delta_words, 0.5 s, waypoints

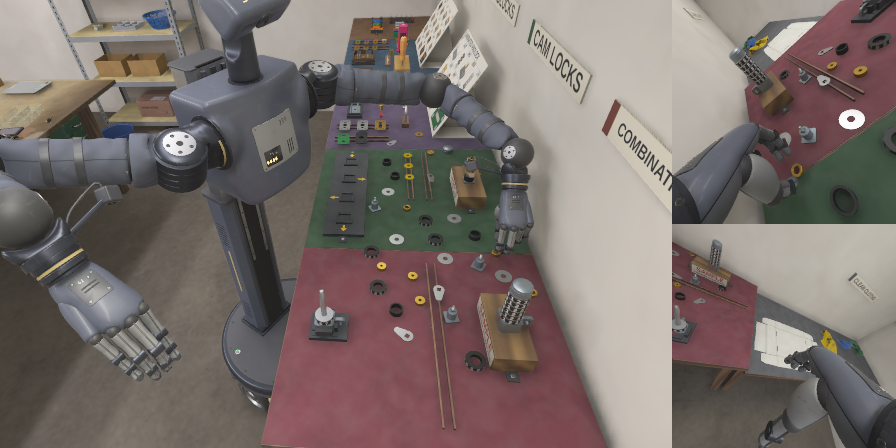R -300 480 314, 0 100 0, 85 0 -53, 96, tips 15 -12 123, 21 106 124, 4 106 125, -13 107 122, -28 104 102. L 377 709 713, 0 100 0, 14 0 99, 30, tips 15 -24 124, 24 -69 125, 6 -69 125, -10 -40 66, -22 -40 59. Camera 753, -3 66 75, 100 5 0

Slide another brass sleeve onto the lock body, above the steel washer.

R right 0t500500500r500500500 L left 1 down 30 tipaway 0 open 1t500500500i500500500m500500500r500501500l500500500
